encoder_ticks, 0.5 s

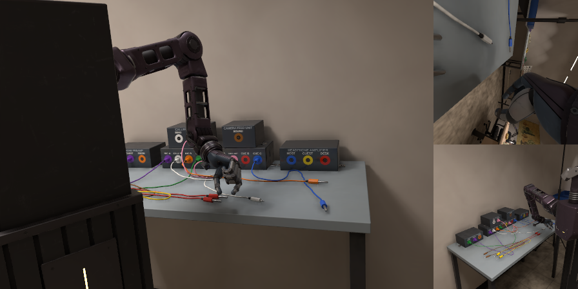R joints -30 111 -73 121 -84 44 -52, -102 -398 67, -47 62 -62, -79 -61 -1, 13, tips 13 21 104, 13 57 105, 5 37 62, -8 33 56, -18 32 50. Torso joints 645. Base. Camera -783 171 363, 76 -62 -19, -64 -77 -8
1710,3306,1216,3420,1087,2551,1453,13,13,21,104,13,57,105,5,37,62,-8,33,56,-18,32,50,645,0,0,2048

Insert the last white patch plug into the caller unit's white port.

1684,3310,1286,3402,849,2634,1494,13,13,21,104,13,57,105,5,37,62,-8,33,55,-17,32,50,645,0,0,2048
